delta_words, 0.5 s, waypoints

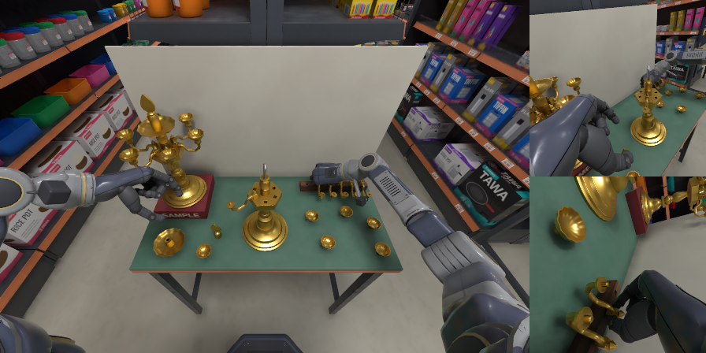R 211 624 551, 0 84 54, -100 0 0, 1, tips 15 34 124, 16 55 125, 7 44 71, -10 40 63, -21 39 56. L -211 382 273, 52 85 -6, -40 18 -90, 32, tips 15 -14 124, 15 -79 125, 6 -43 74, -10 -40 66, -21 -39 59. Base. Head 0 47. Camera 674, 0 73 68, 100 0 0

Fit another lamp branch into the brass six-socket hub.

R left 9 up 55 near 17 ccw 1 close 1t503529488i506473485m500500495r500501495l500501497 L near 1 open 1t500500500i500500500m500500500l500500499 B500500500
